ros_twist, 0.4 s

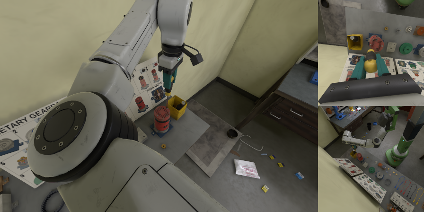R 870 108 344, 0 0 -100, -80 60 0, 31. Base. Head -6 52. Camera 517 187 650, 61 -6 -79, -10 -99 0

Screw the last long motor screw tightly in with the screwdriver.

twist: {linear: {x: 0.001, y: 0.004, z: 0.000}, angular: {x: 0.00, y: 0.01, z: -2.19}}
gripper: {position: 0.021}
cmd_vel: {linear: {x: 0.000, y: 0.000}, angular: {z: 0.000}}
head: {pan: 0.00, tilt: 0.00}
